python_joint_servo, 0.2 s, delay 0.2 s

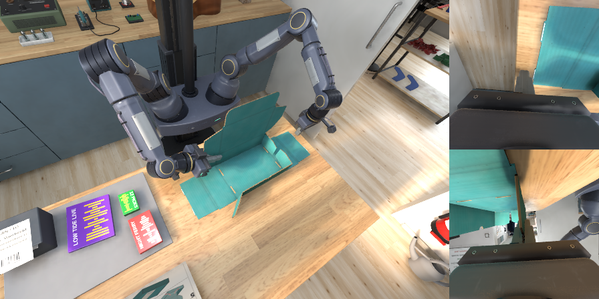R joints 15 32 3 100 47 70 51, 458 -108 66, -2 91 -41, -100 -2 1, 3. L joints 23 33 24 85 -34 76 14, 483 303 19, -14 0 -99, 3 -100 0, 0. Torso joints 387. Base. Camera 795 -349 714, -45 36 -82, 50 86 10
right.servo_j([0.255, 0.566, 0.046, 1.745, 0.812, 1.213, 0.896])
right.gripper.move(0.003)
left.servo_j([0.395, 0.583, 0.414, 1.477, -0.590, 1.321, 0.239])
left.gripper.move(0.000)
torso.move(0.387)
base.move(0.000, 0.000, 0.000)

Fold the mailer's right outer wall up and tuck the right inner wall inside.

right.servo_j([0.255, 0.572, 0.042, 1.751, 0.806, 1.202, 0.892])
right.gripper.move(0.000)
left.servo_j([0.366, 0.589, 0.413, 1.489, -0.588, 1.313, 0.275])
